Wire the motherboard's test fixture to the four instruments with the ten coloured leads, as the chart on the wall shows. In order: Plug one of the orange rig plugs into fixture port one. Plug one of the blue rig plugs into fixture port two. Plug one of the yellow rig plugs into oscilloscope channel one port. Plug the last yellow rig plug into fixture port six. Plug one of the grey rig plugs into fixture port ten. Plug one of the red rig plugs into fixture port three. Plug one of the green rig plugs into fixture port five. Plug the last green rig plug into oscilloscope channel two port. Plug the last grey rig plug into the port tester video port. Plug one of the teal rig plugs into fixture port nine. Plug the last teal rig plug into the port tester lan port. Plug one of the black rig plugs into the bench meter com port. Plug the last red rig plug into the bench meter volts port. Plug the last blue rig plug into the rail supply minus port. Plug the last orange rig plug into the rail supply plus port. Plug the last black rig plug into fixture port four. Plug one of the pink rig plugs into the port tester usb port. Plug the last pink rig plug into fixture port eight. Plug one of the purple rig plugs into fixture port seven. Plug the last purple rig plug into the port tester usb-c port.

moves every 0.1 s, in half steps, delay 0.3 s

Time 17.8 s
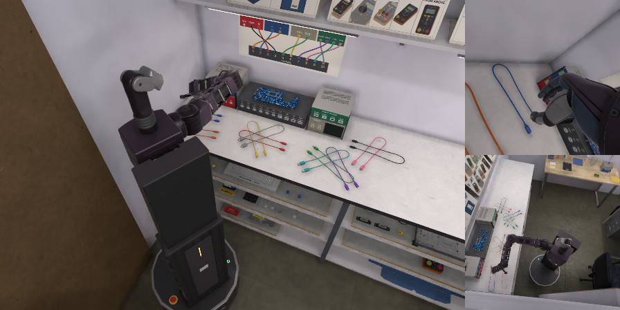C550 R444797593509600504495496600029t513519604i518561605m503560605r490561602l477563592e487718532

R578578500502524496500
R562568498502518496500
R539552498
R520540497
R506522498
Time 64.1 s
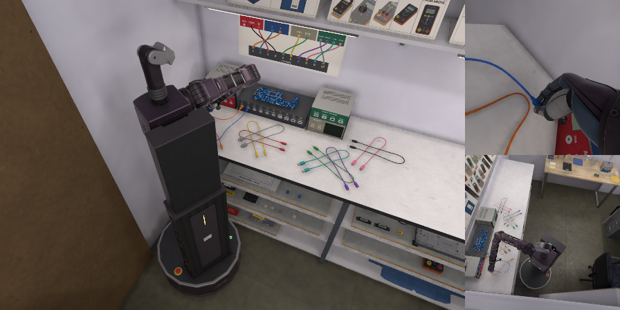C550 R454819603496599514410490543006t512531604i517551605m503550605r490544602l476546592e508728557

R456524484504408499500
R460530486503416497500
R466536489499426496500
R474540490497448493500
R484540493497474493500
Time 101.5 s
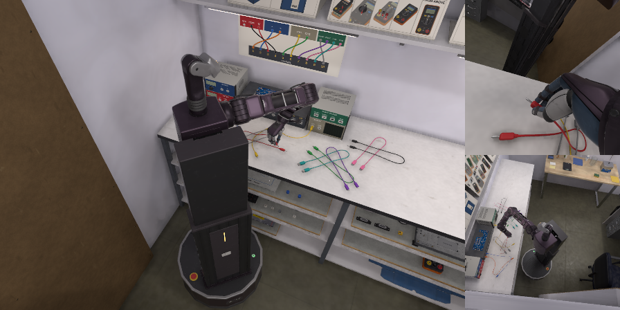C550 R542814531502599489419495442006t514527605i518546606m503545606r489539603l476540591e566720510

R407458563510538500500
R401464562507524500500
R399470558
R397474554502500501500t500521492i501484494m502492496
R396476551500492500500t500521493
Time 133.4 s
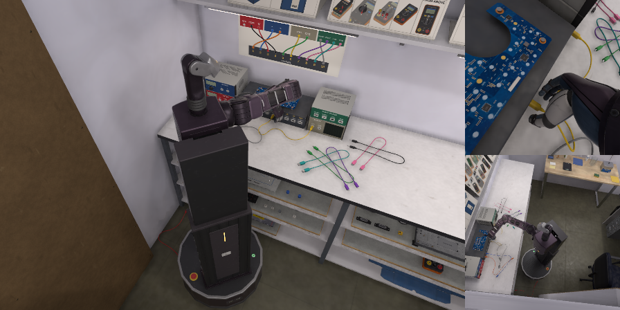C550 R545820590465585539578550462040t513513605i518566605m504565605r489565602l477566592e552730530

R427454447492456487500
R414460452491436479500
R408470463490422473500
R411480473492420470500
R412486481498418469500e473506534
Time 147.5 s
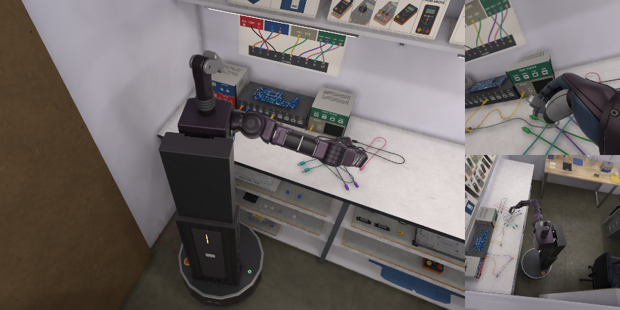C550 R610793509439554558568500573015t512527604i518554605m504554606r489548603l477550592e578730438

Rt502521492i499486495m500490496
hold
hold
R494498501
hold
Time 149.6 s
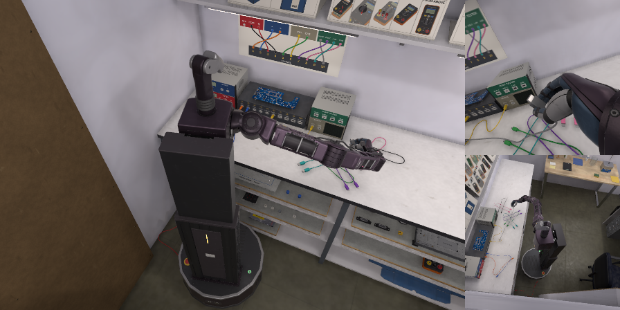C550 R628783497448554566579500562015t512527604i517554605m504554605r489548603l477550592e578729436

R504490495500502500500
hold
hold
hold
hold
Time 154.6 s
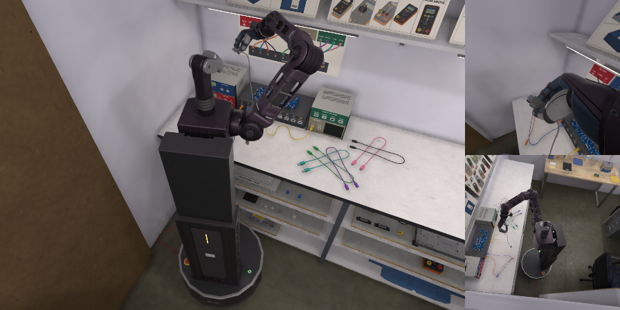C550 R496685543446581478463500593015t512526604i517553605m504553605r489548603l477550592e547649467

hold
hold
hold
R497502499
hold
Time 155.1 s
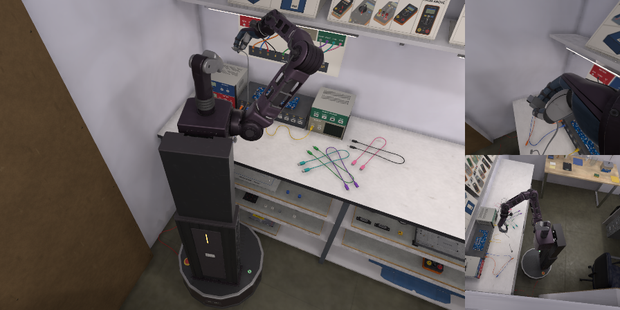C550 R496684543446581478462500593015t512526604i517553605m504553605r489548603l477550592e548649467

hold
hold
hold
R496518498
R495538496
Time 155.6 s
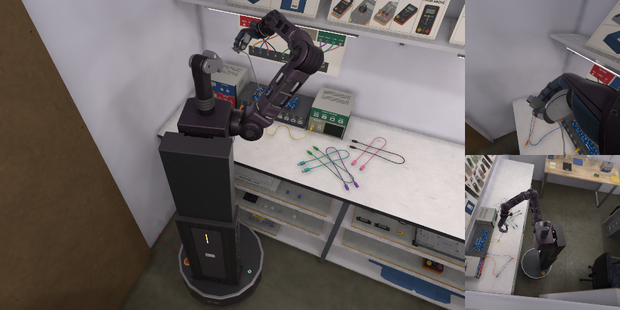C550 R496684542446581478462500593015t512526604i517553605m504553605r489548603l477550592e548649467

R494562494
R496580493
R503600494
R510610497499498498500e539536528
R519614501501494497500
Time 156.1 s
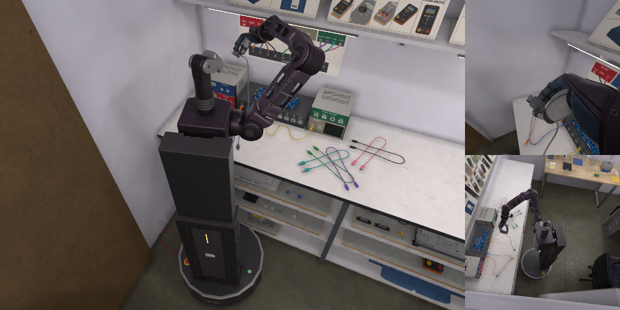C550 R495691542446581478462500593015t512526604i517553605m504553605r489548603l477550592e549650468

R528616504501492497500
R536612507501492497500
R541610506501494497500
R545608506
R549606504
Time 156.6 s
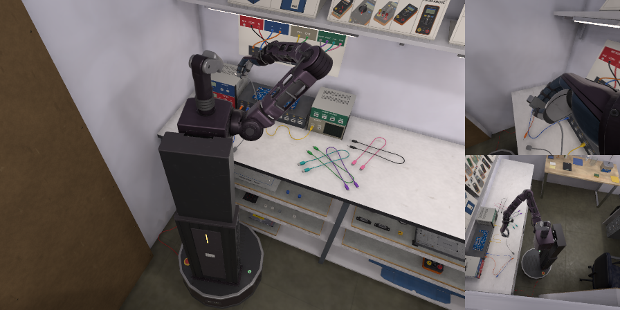C550 R499718541447582477459500591015t512526604i517553605m504553605r489548603l477550592e559659475

R552606502501502497500e544576516
R556604500501504497500e543576507
R556604497501510497500
R558602496501514497500
R558602496502518496500
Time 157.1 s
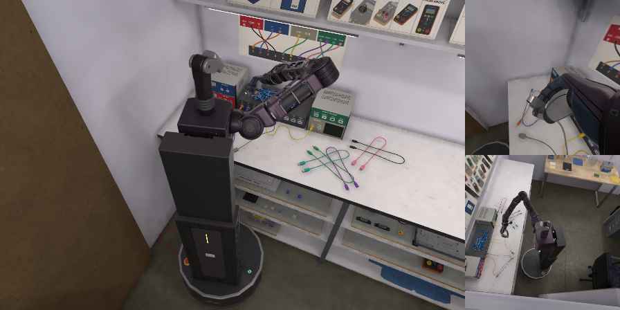C550 R511744542449582475457500590015t512526604i517553605m504553605r489548603l477550592e569675482

R561600497503522494500
R563598498504526491500
R565596497502530487500
R567594500503534485500t502521493i501486495m500490496r500499500l500499500
R567590503502536483500
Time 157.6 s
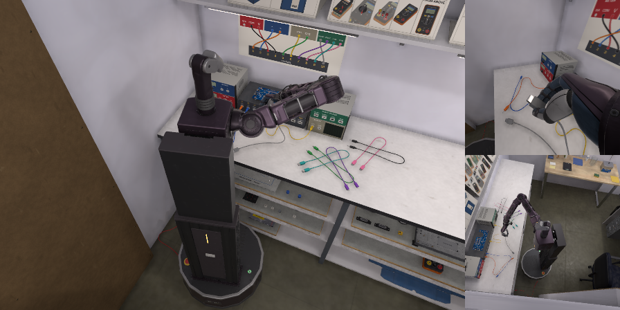C550 R526770542448584483468500595015t512526604i517553605m504553605r489548603l477550592e578693481

R559576502502534483500
R539550500502522487500t502522492i499489496
R516520500500510493500
hold
hold
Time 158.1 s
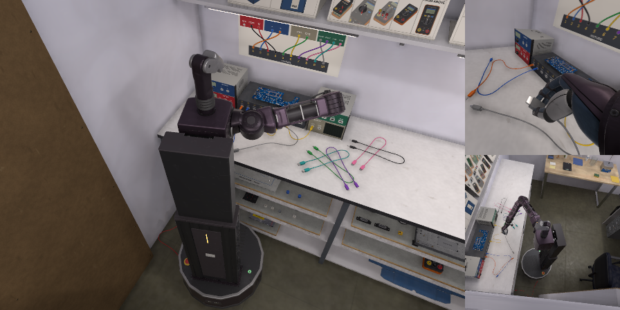C550 R542793542455589497495501600011t512526605i519550604m503550605r489547603l476549592e581707477

hold
hold
Rt503523491m500492497
hold
hold
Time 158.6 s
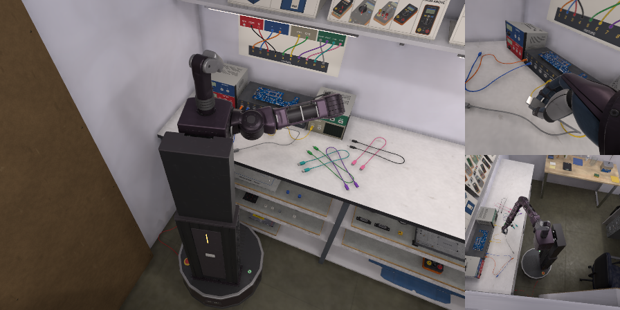C550 R545795542458591499499501600011t512526605i519550604m503550605r489547603l476549592e581708477

hold
hold
hold
B500500502
B500500511
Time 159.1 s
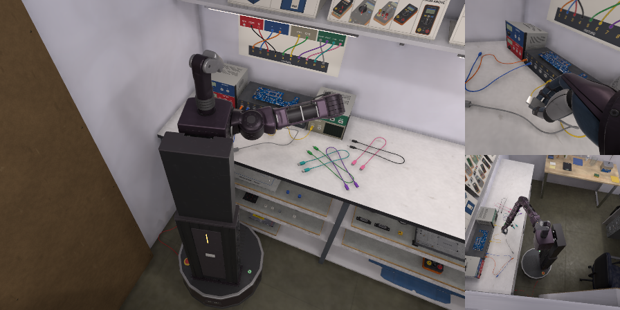C550 R545795542458591499499501600011t513527605i519551605m503551605r489547603l476549592e581708477

B500500525
B499500540
R498500501 B499500553
B499500563
B499500570
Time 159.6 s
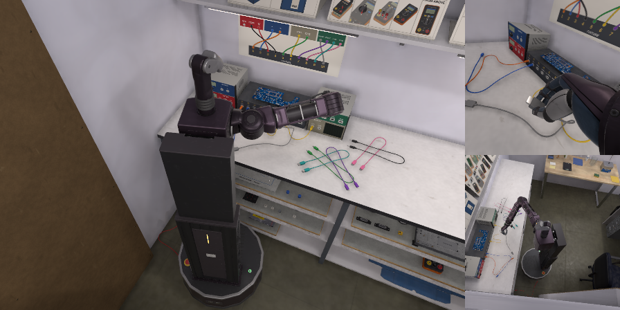C550 R543795544458591498497501600011t514527605i519551605m503551605r489547603l476549592e580708481

B499500574
Rt500522491 B499500574
B499500571
B499500563
B500500555
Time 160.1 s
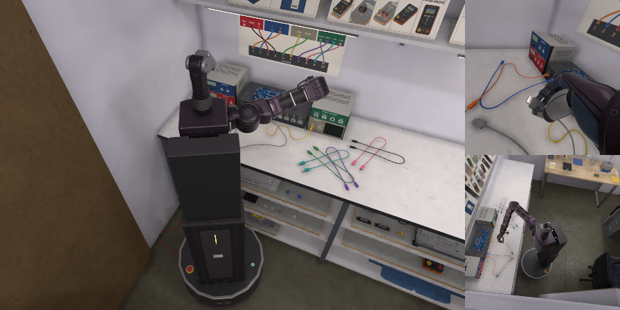C550 R518796560460591488473501596011t514527605i519551605m503551605r489547603l476549592e570708507

B500500543
B500500529
B500500514
hold
hold
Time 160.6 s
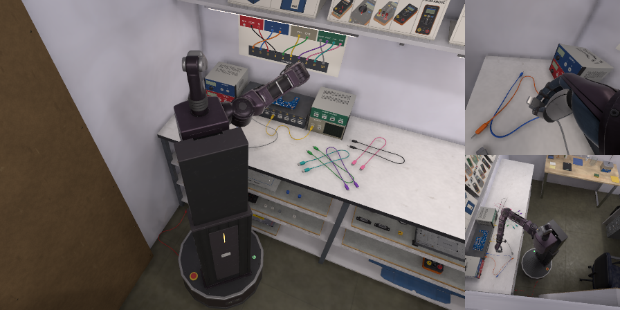C550 R492796569463591479452501588011t513527605i519551605m503551606r489547603l476549592e555708529

hold
hold
hold
Rt501521492m501490495 E498500
E481500
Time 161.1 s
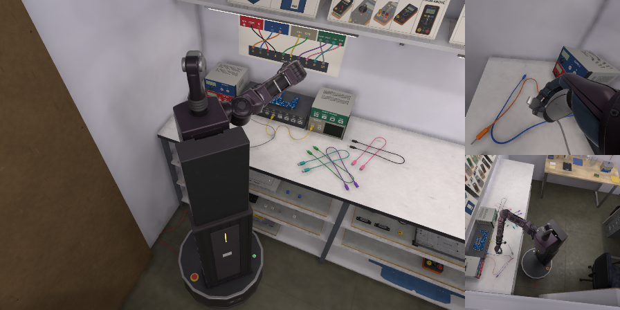C550 R490796570464591479450501587011t513527604i519551605m503552606r489547603l476549592e553708531

E452500
E421500
E400500
E400500
E420500
hold
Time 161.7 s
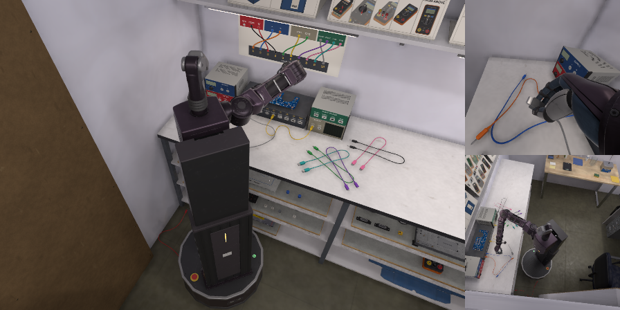C550 R490796570464591479450501587011t513527605i519550605m504551605r489547603l476549592e553708531

hold
hold
hold
hold
hold
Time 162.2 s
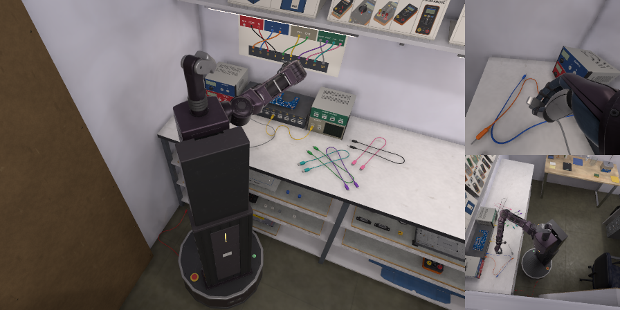C550 R490796570464591479450501587011t514527605i519550605m504551605r489547603l476549592e553708531

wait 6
Rt499522491i498489495
hold
hold
hold
hold
hold
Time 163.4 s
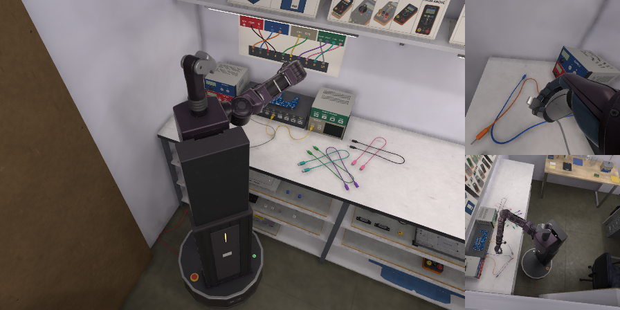C550 R490796570464591479450501587011t514527605i517550604m504551605r489547603l476549592e553708531

hold
R518498503500510500500
R541500509498522501500
R565502513494540499500
R581508513491556496500
R588512508486572500500
R591516506483584506500
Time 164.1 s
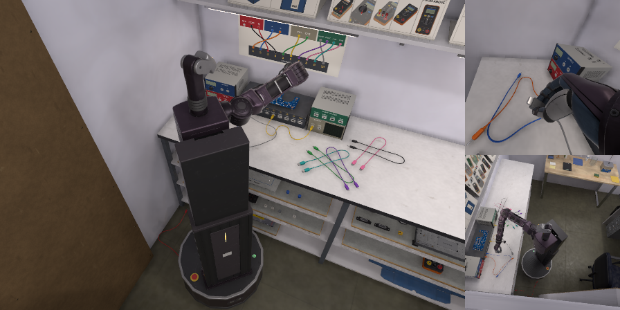C550 R495796571462590481459501591011t513527605i517550604m504551605r489547603l476549592e555708529

R591518502484588512500
R591520497484588512500e526514455
R593522491483590506500e515500472
R597524489479590501500e508490486
R599526485477590498500e503494493
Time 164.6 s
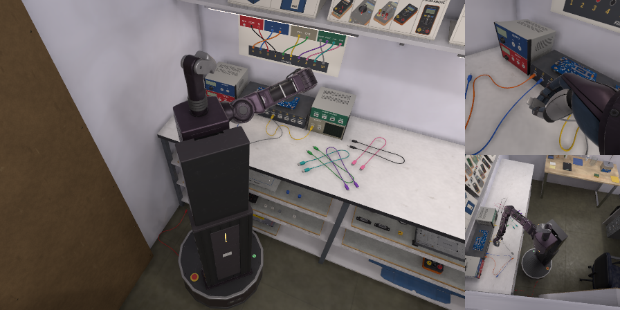C550 R516799574450587499521514597012t513527605i517550604m504552605r489547603l476549592e562709518

R599526480476590496500t498522491e505504490
R596528475475590494500
R593528472475590494500
R591530468474588493500t503526489i500489497m500491497r500499500l500499500
R589532465473588491500
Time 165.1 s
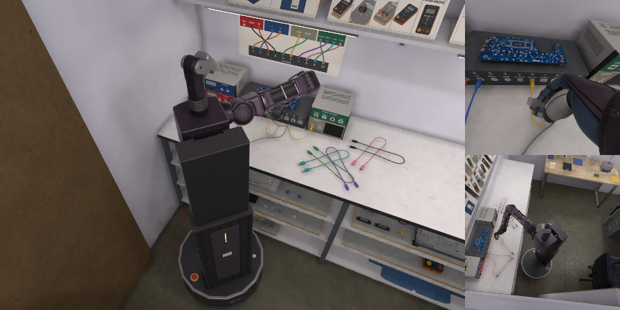C550 R540805571456588520580528553012t513526605i517550604m504552605r489547603l476549592e565709514

R585536463470588486500
R577538461468584483500
R552536467470562483500t501526489i500486495m501489496r500498499e484612479
R529530479478540483500e477566512
R519524488482528483500e477524538
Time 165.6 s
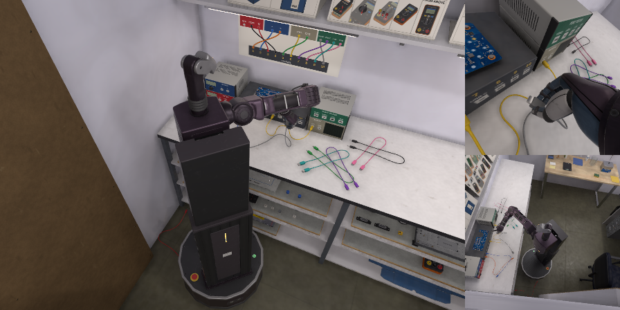C550 R563813563480595523594525478014t515527604i517553606m503553606r489547603l476548592e567722509

R520524494485522484500e476506548
R522526498489514483500e476510541
R517524501494506487500e479516527
R507514500497500492500
hold
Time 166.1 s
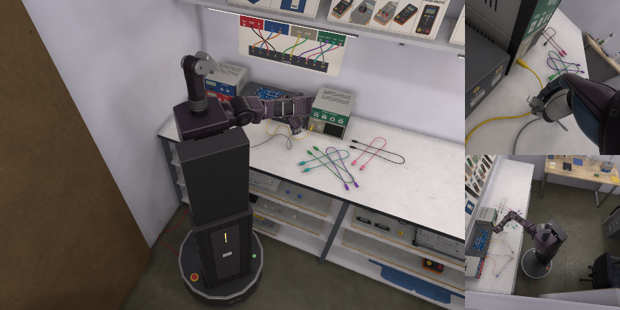C550 R571821558498600509585507447014t516527605i518553606m504554607r489546602l476548592e562736512

hold
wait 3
R498498501
hold
hold
R499498498
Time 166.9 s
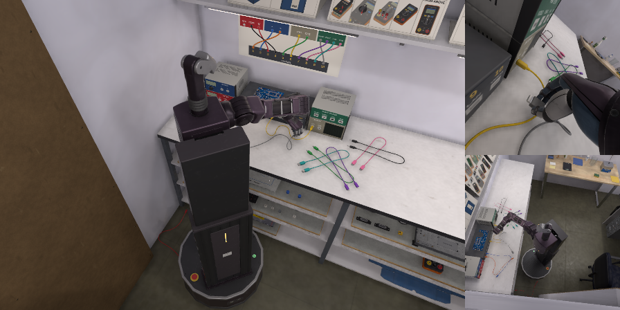C550 R573824559503600508584502446014t516527605i518553606m504554607r489546602l476548592e560738515

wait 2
R498498501
R502498515499496498500
R508498531498492497500e483514522
R513498546497490495500e474516530
R516498551497490495500e469520534
R515498547e470518531
R514498536498496497500e473514529
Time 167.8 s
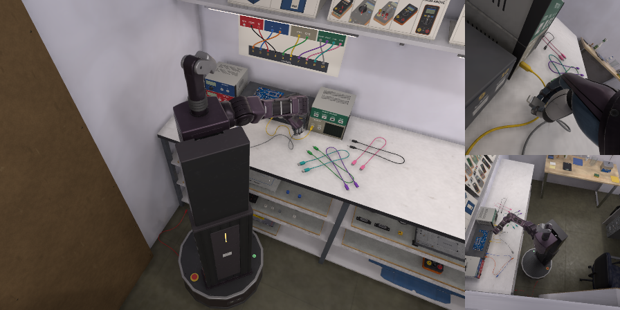C550 R574824560503600507585501448014t516527605i518553606m504554607r489546602l476548592e559740517

R509498525e479508523
R505498516
R503498508
R503498505
R503498505
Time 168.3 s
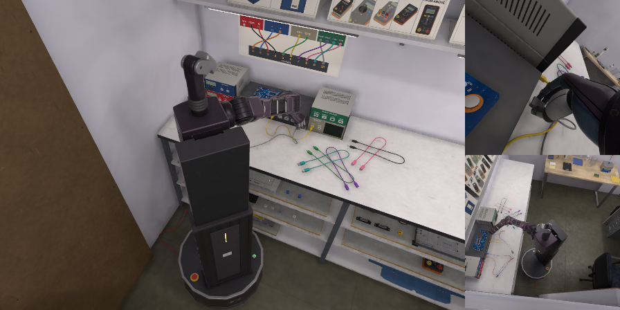C550 R578823572506600504588497453014t516527605i518553606m504554607r489546602l476548592e552743524

R504498507
hold
hold
hold
R500498507t502531486i499483493m500487495l500499500
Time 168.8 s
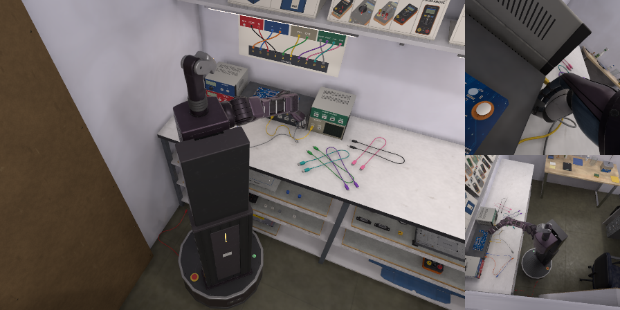C550 R580823573506600504588497453014t515527605i518553606m504554607r489546602l476548592e550744525

R499498510t503535483i499481492m500486494
R501498513t503535482i499480492
R502498515m501485494
R502498518
R502500518
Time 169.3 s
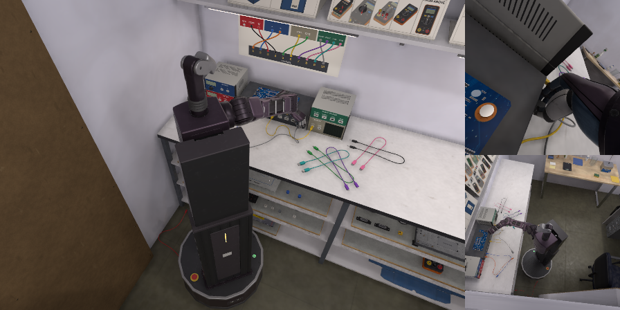C550 R580823574506600504588497453014t514527605i518553606m503554607r489546602l476547592e550744526

R502498518
R502498518
Rt506535481i498479491r501497499l501499500
hold
hold
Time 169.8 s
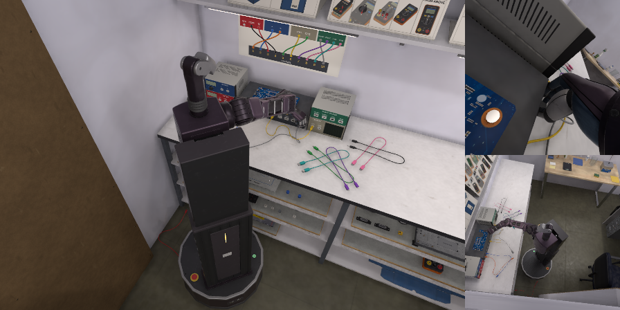C550 R581823575506600504588496452014t510527604i519553606m502555607r489548603l476547592e548745528

hold
hold
hold
R497498502t507534483i500479492m502485494
R498498497t505524490i500487495m501490495r500502500l499505501
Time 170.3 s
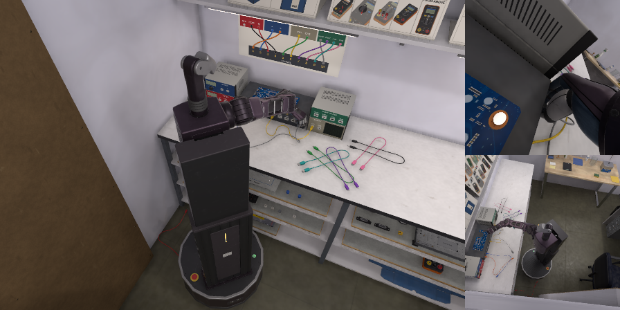C550 R581823576506600504588496452014t510528604i517553606m502555607r489547603l477546592e547746528

R497496495t503503498i499501498m501503498r500508500l498512501
R497496495t501487500i498511499m500507498r500518500l500517501
R496494493t501485500i499512500m501509499l500514500
R495490492t500484500i500511500m500509499r500511499l501509499
R494480490t500493500i500504500m500505500l501506499
R491472486500498500500t500499500e524468490
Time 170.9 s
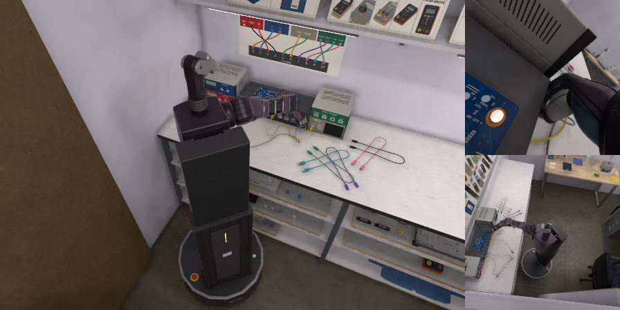C550 R580824575506600505588497453020t512525604i517557605m503558606r489555603l476557593e549745527

R488466477497486502500
R482464468493474504500l500501500
R472462463492456503500
R460460463492442503500
R449464468494426502500
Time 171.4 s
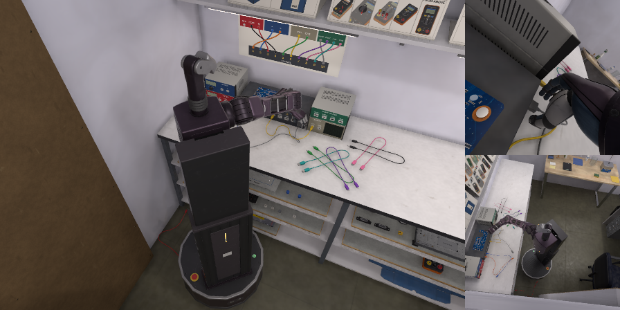C550 R579819573506600505590497456041t513512604i517566605m503566605r489566602l477567592e554739524

R441470474497414502500
R427476478500408504500
R414476481503408508500
R401480485506408513500
R389484485508408516500
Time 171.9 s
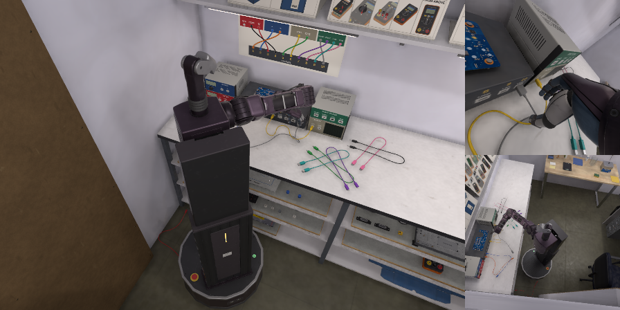C550 R569810565503600502600497507041t513513604i517566605m503566605r489566602l477568592e564725513

R378486487510408520500
R373488486511408521500
R369490488509410522500
R367492487510410524500
R366492490511410521500
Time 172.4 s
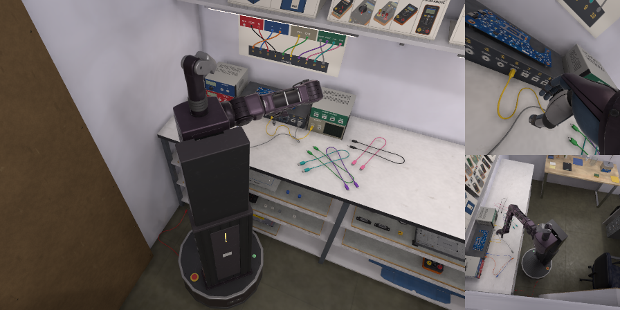C550 R544805561491599505566502575040t513513604i517566605m503566605r489566602l477568592e568714507

R368494489510410520500
R376496491510414515500
R387498493507422512500
R395496495506428510500
R402496498507434507500
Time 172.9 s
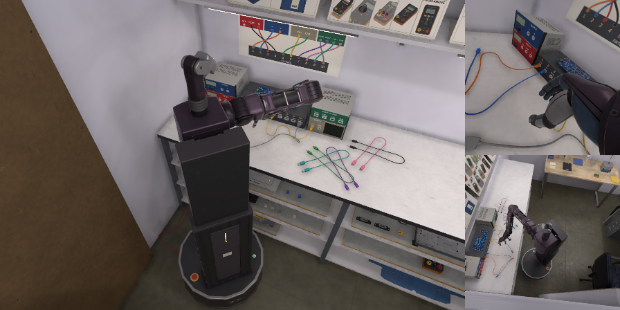C550 R512803558471596498494500600040t513513604i517566605m503566605r489566602l477568592e568717508

R409496498508436505500
R402496495507432500500
R393496492510424496500e440524581
R380496486509416492500e423526591
R372494484511412488500
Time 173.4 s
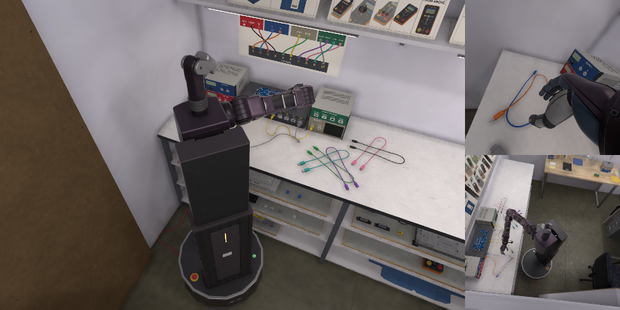C550 R487803556470594485439493579040t513513604i517566605m503566605r489566602l477568592e563727516

R372494484512414485500
R386494484514426484500
R410496486511444488500
R436496488508468495500
R457498492504484500500
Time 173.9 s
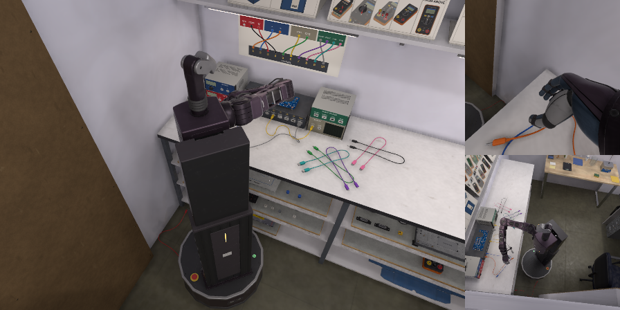C550 R459802554491597478402495520040t513513604i517566605m503566605r489566602l477568592e542734538

R478498495
hold
hold
hold
R499500498
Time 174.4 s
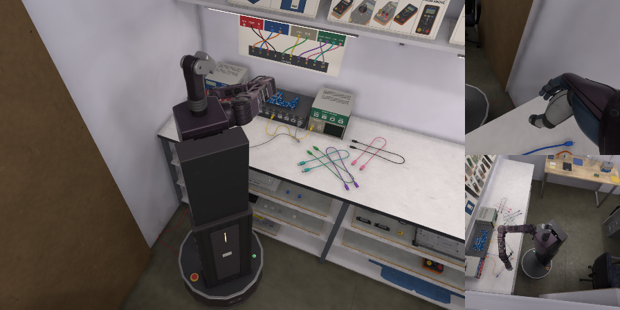C550 R444802552502598483400500492040t513513604i517566605m503566605r489566602l477568592e527737547

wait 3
B499501502
B495504510
R498500497 B488509523
B480513537
B474518550
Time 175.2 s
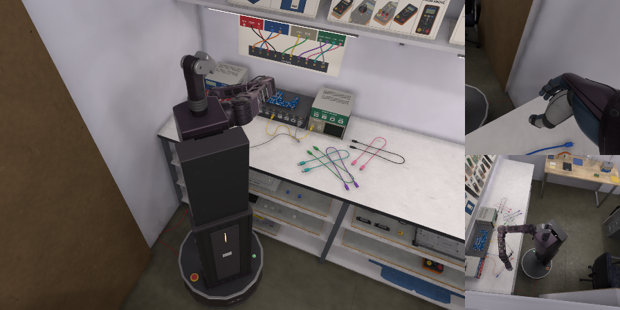C550 R444802552501598483400500492040t513513604i517566605m503566605r489566602l477568592e527737547

B469521560
B464524567
B460526574
B460526576
B460526576
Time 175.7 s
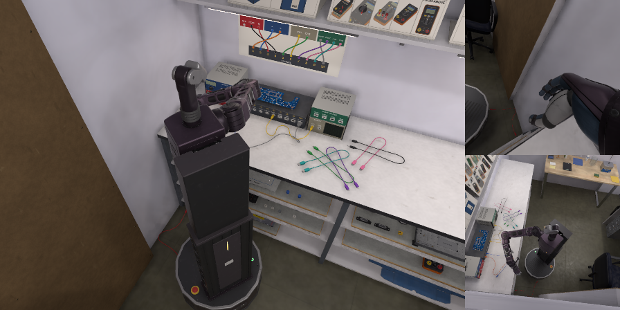C550 R423802532504599483403500475040t513513604i517566605m503566605r489566602l477568592e509737542

B462525572
B464523567
B469520558
B475517547
B482513536
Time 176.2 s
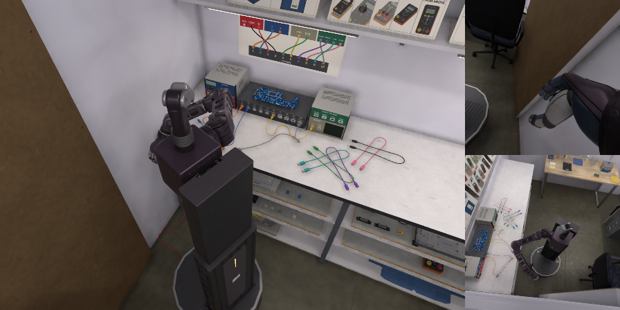C550 R398802493509599485414500450040t513513604i517566605m503566605r489566602l477568592e477738526

B489508522
B495504509
hold
hold
R500500498
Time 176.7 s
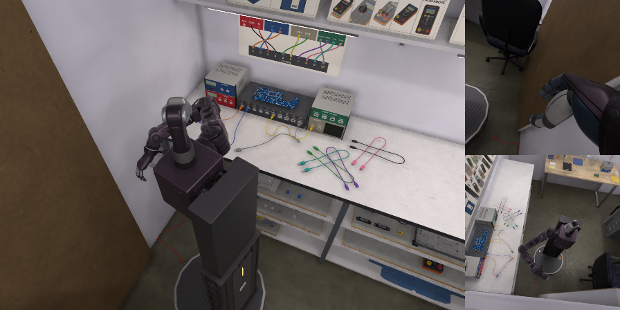C550 R390801471511599487421500438040t513513604i517566605m503566605r489566602l477568592e462738514

hold
hold
hold
hold
R502518498500502502500t500505500i500495500m500495500r500495500l500496500
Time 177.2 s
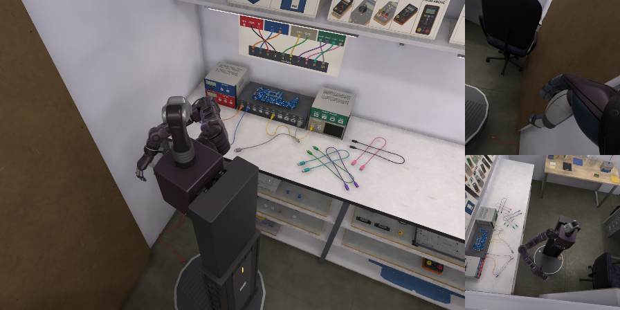C550 R390802472511599486421500439040t513513604i517566605m503566605r489566602l477568592e462738513

R504538496498502502500
R508562496496504504500t500501500i500498500m500498500l500496500
R510580496496504506500t500508499i500496500m500498500
R512598494496506508500t499500500i500501500m500499500
R514608494494506510500t500509498i500495499m500497499
R514602494494506508500t500498500i500500501m500499500
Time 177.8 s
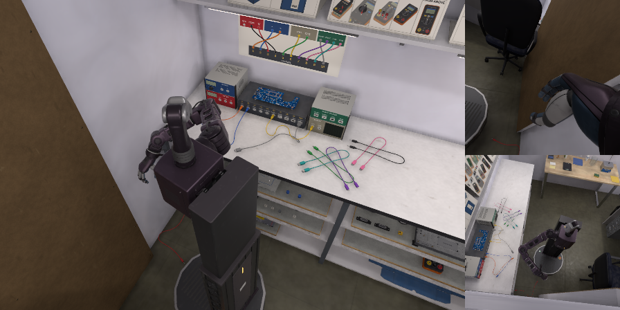C550 R391808471509598485420498440033t513517604i517562605m503562605r489562602l477564592e462741512

R512586496496506508500i500500501
R508562496t500496501i500502500m500501500
R506544498500502504500e502526482
R502522498500502502500
hold
